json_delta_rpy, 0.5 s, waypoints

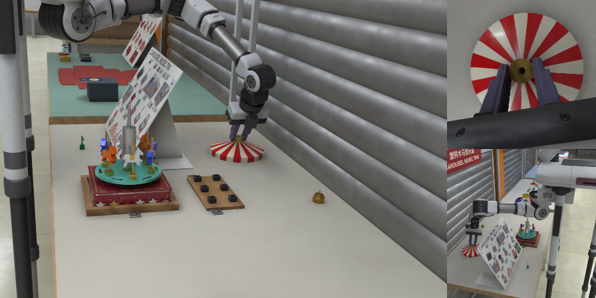R 717 38 56, -4 50 -87, 100 8 0, 27. Base. Camera 206 -1377 509, 30 90 -31, 95 -29 7

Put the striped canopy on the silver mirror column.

{"arm": {"position": {"x": -1.6, "y": -2.1, "z": 32.0}, "rotation": {"roll": 0.0, "pitch": 0.0, "yaw": -0.8}, "grip": 0.00}, "base": {"forward": -0.1, "left": 0.0, "turn_left": 0.0}}
